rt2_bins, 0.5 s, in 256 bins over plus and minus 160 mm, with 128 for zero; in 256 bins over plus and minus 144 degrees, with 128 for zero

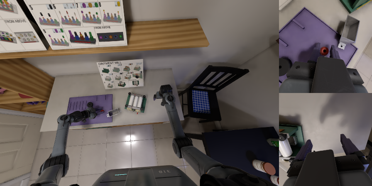R 468 -208 120, 0 0 -100, 0 -100 0, 94. L 403 353 54, 33 -55 -76, -86 -51 0, 34. Base. Camera 216 -4 943, 36 -2 -93, -6 -100 0

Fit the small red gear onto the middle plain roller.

0 128 128 128 128 128 128 0 128 127 115 128 128 128 255 128 128 128
